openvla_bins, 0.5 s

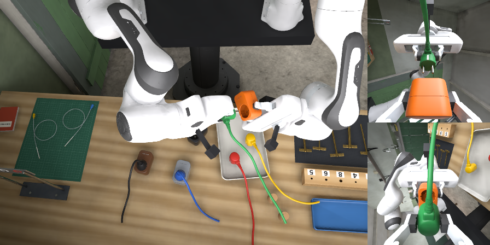R 107 -18 835, 87 -10 48, -42 34 84, 33. L 191 -35 881, -90 -20 -38, 42 -34 -84, 49. Camera 1083, -9 -39 -92

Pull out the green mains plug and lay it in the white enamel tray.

144 120 162 120 102 156 0 177 128 123 128 128 128 124
